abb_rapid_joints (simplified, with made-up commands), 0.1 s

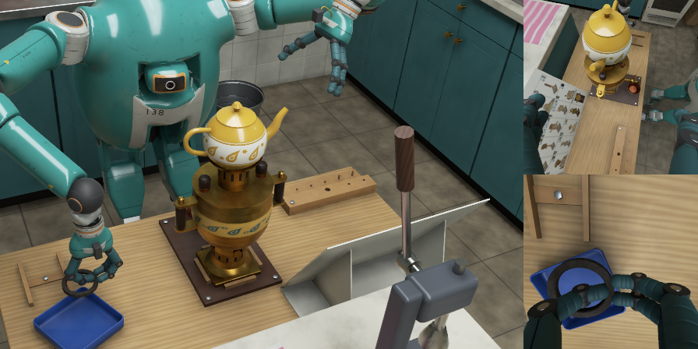R joints 99 71 -101 90 98 -61 -57, 523 -320 78, 0 1 -100, -9 100 1, 2, tips 0 -11 129, 12 8 130, -12 8 130. L joints 108 80 -52 93 -54 89 -121, 484 185 470, 9 -54 -83, -99 -17 0, 126, tips 0 88 138, 12 -87 138, -12 -87 139. Torso joints 438. Base. Camera 1564 -532 1163, -69 40 -60, 45 89 7
T_ROB_R: MoveAbsJ [99.1,71.0,-101.1,90.4,98.1,-60.8,-57.5], v10, fine, tool0;
T_ROB_R: g_MoveTo 1.8;
T_ROB_R: Set_thumb [0.0,-10.8,128.8];
T_ROB_R: Set_index [11.5,8.1,129.7];
T_ROB_R: Set_middle [-11.5,8.1,130.3];
T_ROB_L: MoveAbsJ [108.5,79.7,-52.4,93.1,-53.9,89.0,-121.0], v10, fine, tool0;
T_ROB_L: g_MoveTo 126.1;
T_ROB_L: Set_thumb [0.0,88.1,137.7];
T_ROB_L: Set_index [11.5,-87.4,138.2];
T_ROB_L: Set_middle [-11.5,-86.7,138.8];
Set_torso [438.3];
Set_base [0.0,0.0,0.0];

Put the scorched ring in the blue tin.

T_ROB_R: MoveAbsJ [98.9,69.0,-101.8,82.0,101.9,-61.1,-55.9], v400, fine, tool0;
T_ROB_R: g_MoveTo 0.0;
T_ROB_R: Set_thumb [0.0,-6.1,125.8];
T_ROB_R: Set_index [11.5,5.1,128.0];
T_ROB_R: Set_middle [-11.5,3.7,127.8];
T_ROB_L: MoveAbsJ [108.0,79.6,-52.6,93.1,-53.9,88.8,-121.2], v20, fine, tool0;
T_ROB_L: Set_thumb [0.0,88.3,137.5];
T_ROB_L: Set_index [11.5,-87.1,138.4];
T_ROB_L: Set_middle [-11.5,-86.8,138.7];
Set_torso [439.7];
Set_base [-0.2,0.1,0.0];
